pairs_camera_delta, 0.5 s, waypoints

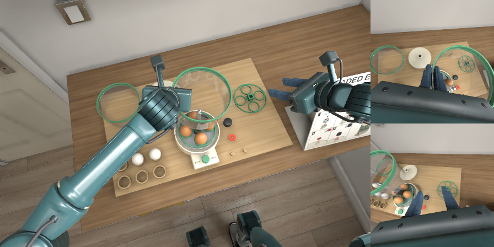R 266 -101 596, -43 -28 86, 79 -57 21, 46. L -35 -91 595, 7 -32 94, 99 10 -4, 8. Base. Camera 1682, -2 -36 -93

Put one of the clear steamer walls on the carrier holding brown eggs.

R: position x=+0 y=+0 z=+0 | L: position x=+6 y=+44 z=+111 rotation rx=+0.5 ry=+7.1 rz=+18.3 grip=-8
